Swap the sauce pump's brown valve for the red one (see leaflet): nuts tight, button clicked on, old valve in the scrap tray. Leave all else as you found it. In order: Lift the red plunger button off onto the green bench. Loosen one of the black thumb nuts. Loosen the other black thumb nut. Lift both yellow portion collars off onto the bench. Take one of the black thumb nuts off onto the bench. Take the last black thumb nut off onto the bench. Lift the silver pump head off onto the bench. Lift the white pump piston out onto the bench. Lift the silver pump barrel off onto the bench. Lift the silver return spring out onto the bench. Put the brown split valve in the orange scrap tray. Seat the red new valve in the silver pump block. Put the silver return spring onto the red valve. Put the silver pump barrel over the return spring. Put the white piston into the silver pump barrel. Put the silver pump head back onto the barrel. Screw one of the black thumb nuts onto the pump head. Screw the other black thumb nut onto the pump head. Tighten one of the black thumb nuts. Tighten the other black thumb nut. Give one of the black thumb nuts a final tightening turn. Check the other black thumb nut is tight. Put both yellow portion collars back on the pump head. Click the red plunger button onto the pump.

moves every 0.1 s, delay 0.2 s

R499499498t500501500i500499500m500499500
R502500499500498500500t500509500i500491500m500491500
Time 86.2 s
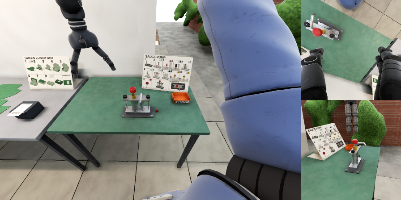C543 R433569378500600500407500464152t500408677i515590678m485590678e542478366

R506502500500495500500t500512500i500488500m500488500e506496498
R513505500500490500500t500511499i500489499m500489499e512487492
R519506500500485500500t500508499i500490499m500490499e518480487
R522507501500482500500t500506500i500489500m500489500e520477484
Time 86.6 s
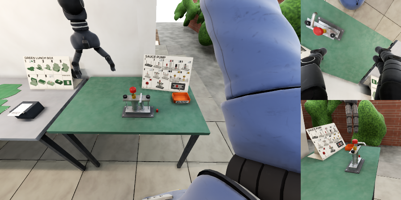C543 R435570378500600500409500458138t500419677i515579679m485579679e543477366

R523508503500481500500t500506500i500488500m500488500e519480485
R523509503500482500500t500506500i500488500m500488500e520490493
R523509503500482500500t500507500i500488500m500488500e522499500
R523509502500482500500t500508500i500488500m500488500e522502502
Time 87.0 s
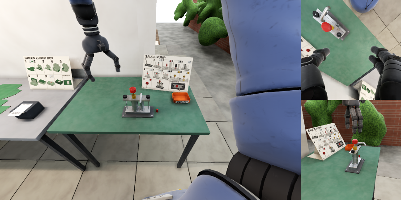C543 R445574380500600500424500435116t500427677i515566678m485566678e551467359

R523509502500482500500t500509500i500488500m500488500e521502501
R523509502500482500500t500509500i500488500m500488500e520502501
R522509501500482500500t500509500i500488500m500488500e521506504
R523508502500482500500t500509500i500488500m500488500e522510507
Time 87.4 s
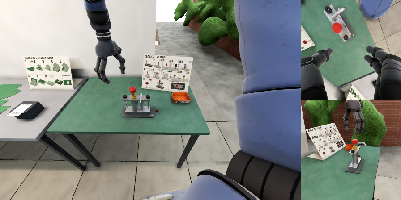C543 R456579382500600500446500416092t500437677i515551678m485551678e561467359

R524509502500481500500t500510500i500495500m500495500
R523509502500482500500t500510500i500495500m500495500
R522509502500482499500t500512500
R521508502500482499500t500501500i500499500m500499500
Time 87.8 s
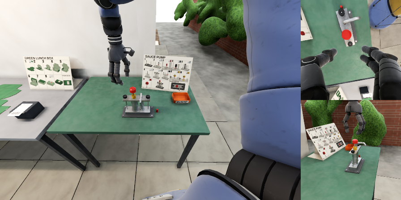C543 R466584383499600500472500404069t500449677i515540678m485540678e571469360

R520508501500484500500t500510498i500491498m500491498
R514505500501489500500t500504500i500499500m500499500
R507501500501494500500t500505500
R501499499i500504501m500504501
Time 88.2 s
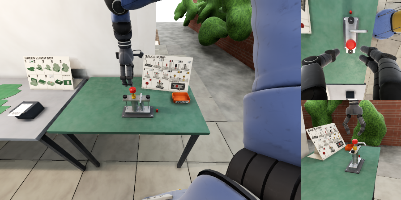C543 R476588384499600500497500400054t500458676i515534677m485534677e579471360

hold
hold
hold
hold
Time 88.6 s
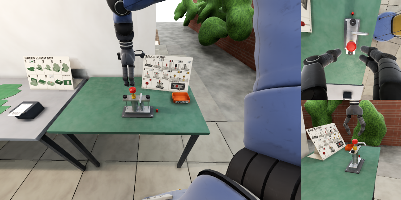C543 R477588385500600500500500400054t500461676i515537678m485537678e580471360

hold
R499498498
R499498497e499498499
Re499499499
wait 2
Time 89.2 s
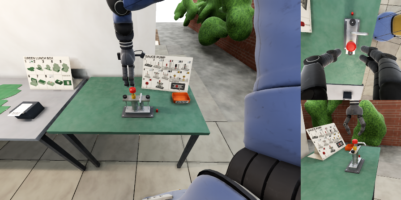C543 R477588384500600500500500400054t500461676i515537678m485537678e580470359

R500498499
R500503499
R499512498
R499521498
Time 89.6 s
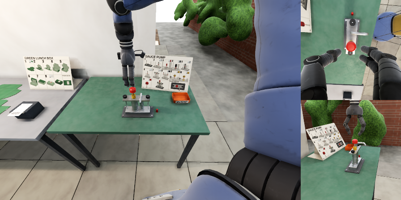C543 R477588384500600500500500400054t500461676i515537678m485537678e580470359

R499529499500501500500
R500527499e496514511
R500515499500500500500
R500504498
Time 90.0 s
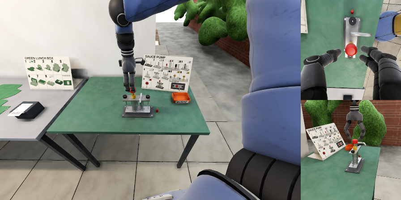C543 R477599384500600500499500400054t500461676i515537678m485537678e579475363

hold
R499499498
hold
hold
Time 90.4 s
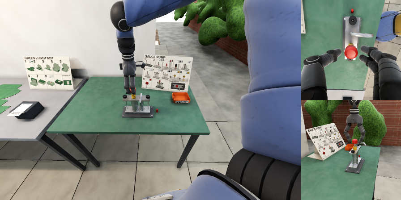C543 R477602384500600500499500400054t500461676i515537678m485537678e578476364

hold
Rt500504500i500496500m500496500
Rt500512500i500488500m500488500
Rt500512500i500488500m500488500
Rt500503499i500497499m500497499
Rt500514496i500489497m500489497
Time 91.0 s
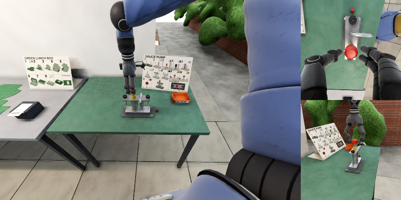C543 R477602384500600500499500400046t500465676i515533678m485533678e578476364

Rt500525490i500480493m500481493
R500497499t500522492i500482495m500483495
R500491499t500521492i500482494m500484495
R499483498t500522491i500481494m500483494
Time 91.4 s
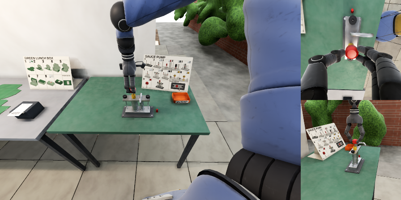C543 R477602384500600500499500400030t500474675i515526677m485525677e578476364

R499476498
R499472498t500523491i500480494m500482494
R499471498t500526489i500478492m500480493
R497473498t500529487i500477491m500478492e499488490
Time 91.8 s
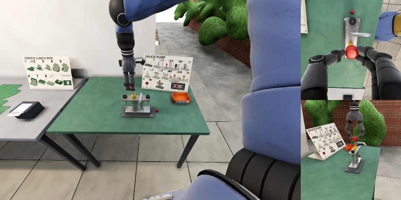C543 R477595384500600500499500400029t500474675i515526677m485525677e580474362

R490485494e491491495
R481498490t500527488i500478492m500479493
R474516486
R470529484
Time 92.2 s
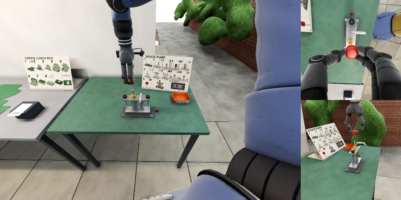C543 R475585383499600500500500400028t500474675i515526677m485524677e578469358

R470535484e469517516
R472537484e469518516
R474539484t500526489i500479492m500480493e470521517
R475539485e470523516
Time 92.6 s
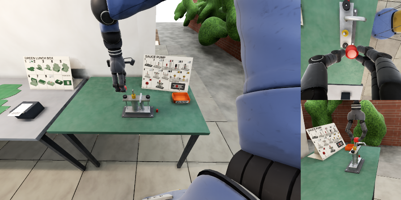C543 R463597377500600500499500400029t500474675i515526677m485524677e566473363

R476539486
R475541486
R477541487
R478542487e469527512
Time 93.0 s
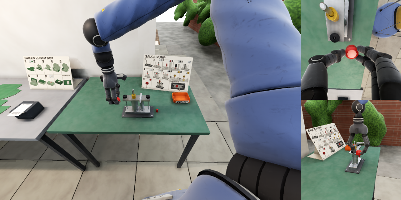C543 R452615371500600500499500400029t500474675i515526677m485524677e551482370

R480543488e470527511
R483543490e473530511
R490538494
R496531497
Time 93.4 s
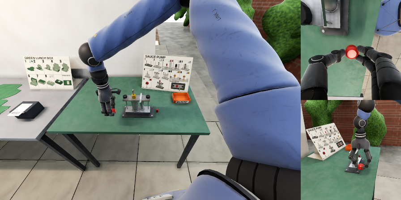C543 R442635366501600500499500400029t500474675i515526677m485524677e536494375

R499520498
R499509499
R500502499
hold
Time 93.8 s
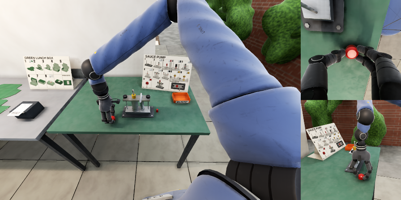C543 R439649364500600500499500400029t500474675i515526677m485524677e530504378

hold
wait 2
Rt500520493i500484495m500485495
Rt500507498i500494499m500495499
Rt500499500i500501500m500501500
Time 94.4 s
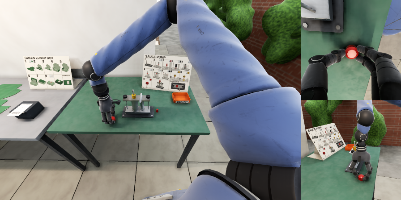C543 R439650364500600500499500400029t500474675i515526677m485524677e530504379

Rt500498500i500502500m500502500
Rt500497500i500503500m500503500
Rt500497500i500504500m500504500
Rt500490500i500510500m500511500
Rt500492500i500508500m500509500
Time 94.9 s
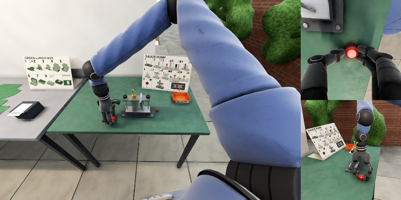C543 R439650364500600500499500400035t500471676i515528678m485527677e530504379

Rt500494501
hold
hold
hold
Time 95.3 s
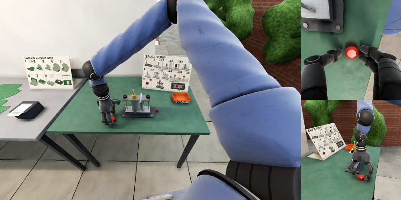C543 R439650364500600500499500400053t500462676i515537678m485537678e530504379

R499495499t500491500i500508500m500509500
R499489499t500483500i500517500m500517501
R500480498t500476500i500524500m500524501
R501473498501501499500t500474500i500526500m500526500e506482493
R503467499502503499500t500477500i500527500m500527500e507478491
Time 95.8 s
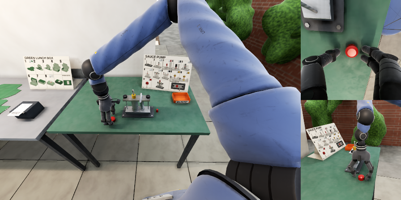C543 R439648364500600500499500400069t500453677i515545678m485545678e531503378

R506465500503505499500t500473499i500527499m500525499e510478491
R509466501504508499500t500482500i500515500m500521499e508477489
R510468501505510498500i500512499m500512499
R510470500506511498500t500494500
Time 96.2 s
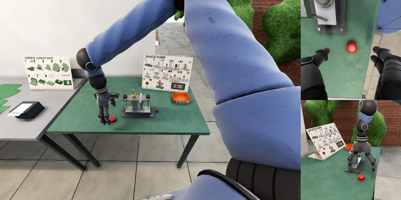C543 R441634365500600503495503400135t500421677i515579679m485579679e535493375

R511472501506511498500t500497500
R512475501506511498500
R512478501506511497500
R511481501506510497500
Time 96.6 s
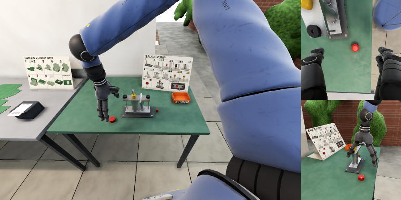C543 R446621366503599511479511403152t500408677i515591678m485591678e539484370

R511485500506510498500e498487490
R510491500506510498500
R509497500505508498500
R505504500503505499500
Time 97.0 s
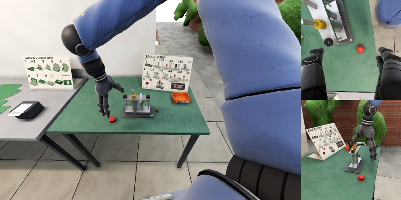C543 R452613367508598519463521409152t500408677i515591678m485591678e539476365

R502509500501503499500
R501508499
R500504499
R500501498
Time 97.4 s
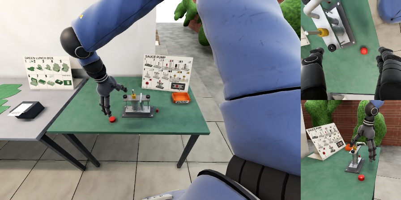C543 R454614368511597523456525414152t500408677i515591678m485591678e537477365

hold
hold
hold
R491509497
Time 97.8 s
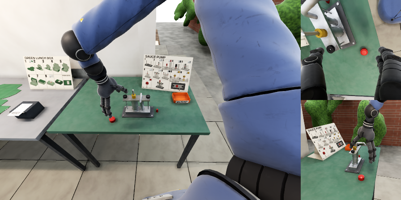C543 R455616368512597523456526414152t500408677i515591678m485591678e537477365

R483518493
R483514489e477509501
R488505485t500503501
R497503482t500507503
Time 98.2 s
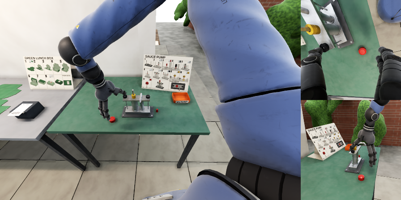C543 R450620366513596523455526415152t500403674i515591678m485591678e531480366

R507501483t500510504
R514500489t500512505
R517501496t500513505
R516501505t500513505
